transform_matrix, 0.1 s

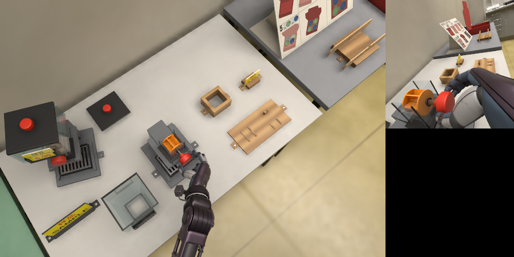R 196 -712 927, 60 -61 -52, -73 -68 -4, 34, tips 13 16 104, 20 63 105, 5 63 106, -9 35 50, -18 34 45. Base. Camera 163 -469 1791, 2 -37 -93, -100 -4 -1
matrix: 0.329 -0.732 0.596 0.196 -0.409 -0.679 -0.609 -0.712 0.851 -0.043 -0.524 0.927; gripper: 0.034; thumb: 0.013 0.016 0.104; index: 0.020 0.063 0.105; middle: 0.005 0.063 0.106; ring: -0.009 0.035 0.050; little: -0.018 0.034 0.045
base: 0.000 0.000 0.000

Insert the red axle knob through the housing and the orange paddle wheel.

matrix: 0.329 -0.733 0.596 0.205 -0.409 -0.679 -0.610 -0.721 0.851 -0.043 -0.523 0.928; gripper: 0.019; thumb: 0.014 0.022 0.103; index: 0.021 0.060 0.105; middle: 0.005 0.061 0.104; ring: -0.008 0.034 0.050
